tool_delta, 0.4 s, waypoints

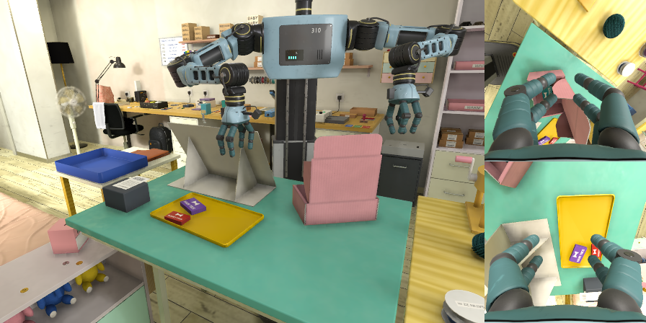R -25 257 896, 0 100 0, -61 0 -80, 74, tips 19 -45 131, 19 45 131, -19 45 131, -19 -45 131. L 484 213 894, -2 97 -25, 8 -24 -97, 26, tips 18 21 131, 19 -21 131, -19 -21 131, -19 21 131. Base. Camera 493, -1 32 95, 100 3 0

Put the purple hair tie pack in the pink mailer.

R361549596500500530501t500500500i500500500m500500500r500500500 L500500500500500500499t500500500i500501500m500500500r500500500 B500500500
